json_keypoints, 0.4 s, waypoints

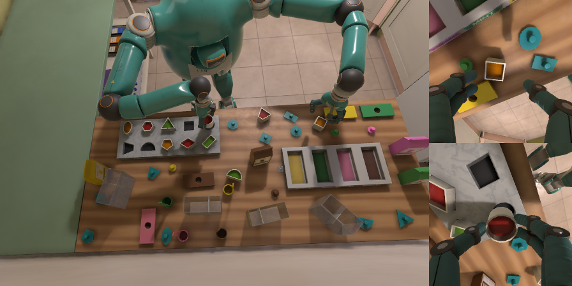R 371 -89 937, 1 0 -100, -80 60 -1, 40, tips 0 -28 145, 12 28 147, -12 29 147. L 506 365 953, -1 1 -100, -70 -72 0, 70, tips 0 44 145, 12 -43 147, -12 -43 147. Base. Camera 827 -136 1841, -36 5 -93, 28 96 -6
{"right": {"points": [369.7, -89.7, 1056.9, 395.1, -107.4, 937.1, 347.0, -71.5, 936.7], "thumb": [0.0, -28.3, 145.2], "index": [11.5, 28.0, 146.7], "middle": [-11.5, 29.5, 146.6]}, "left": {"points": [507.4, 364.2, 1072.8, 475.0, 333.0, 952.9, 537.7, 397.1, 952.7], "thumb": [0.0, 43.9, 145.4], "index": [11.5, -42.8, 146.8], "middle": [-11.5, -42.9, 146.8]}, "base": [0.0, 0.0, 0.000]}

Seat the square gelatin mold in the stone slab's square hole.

{"right": {"points": [369.5, -89.7, 1057.8, 389.1, -103.0, 938.0, 352.6, -75.8, 937.7], "thumb": [0.0, -12.8, 140.4], "index": [11.5, 15.2, 143.7], "middle": [-11.5, 17.2, 143.8]}, "left": {"points": [511.9, 373.6, 1047.9, 478.1, 343.8, 927.9, 545.4, 404.0, 928.0], "thumb": [0.0, 44.2, 145.4], "index": [11.5, -43.3, 146.6], "middle": [-11.5, -43.3, 146.9]}, "base": [0.0, -0.1, 0.000]}
